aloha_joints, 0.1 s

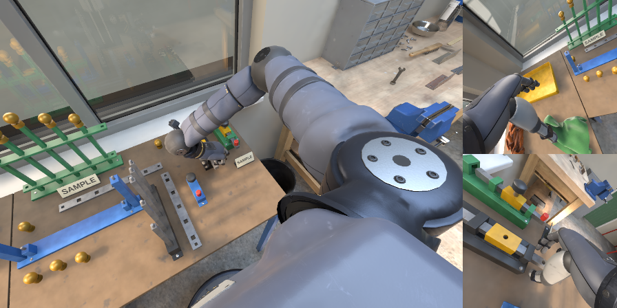R joints 80 34 -123 90 -110 88 -11, 468 -293 57, 1 0 -100, -23 -97 0, 42, tips 15 18 125, 23 75 125, 7 75 126, -10 41 66, -22 40 59. L joints -14 56 49 123 69 -96 6, 380 479 345, 0 0 -100, -100 0 0, 96, tips 15 12 123, 21 -106 124, 4 -106 125, -13 -107 122, -28 -104 102. Torso joints 807. Base. Head -42 54. Camera 104 -49 708, 43 -39 -81, -68 -74 0
[-0.242, 0.973, 0.852, 2.151, 1.200, -1.667, 0.100, 1.00, 0.015, 0.012, 0.123, 0.021, -0.106, 0.124, 0.004, -0.106, 0.125, -0.013, -0.107, 0.122, -0.028, -0.104, 0.102, 1.393, 0.589, -2.145, 1.574, -1.914, 1.535, -0.189, 0.44, 0.015, 0.018, 0.125, 0.023, 0.075, 0.125, 0.007, 0.075, 0.126, -0.010, 0.041, 0.066, -0.022, 0.040, 0.059, 0.807, 0.000, 0.000, 0.000, -0.741, 0.947]

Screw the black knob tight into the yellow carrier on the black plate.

[-0.242, 0.973, 0.852, 2.152, 1.200, -1.667, 0.100, 1.00, 0.015, 0.012, 0.123, 0.021, -0.106, 0.124, 0.004, -0.106, 0.125, -0.013, -0.107, 0.122, -0.028, -0.104, 0.102, 1.419, 0.604, -2.139, 1.605, -1.904, 1.556, -0.189, 0.44, 0.015, 0.018, 0.125, 0.023, 0.075, 0.125, 0.007, 0.076, 0.126, -0.010, 0.041, 0.066, -0.022, 0.040, 0.059, 0.807, 0.000, 0.000, 0.000, -0.741, 0.947]
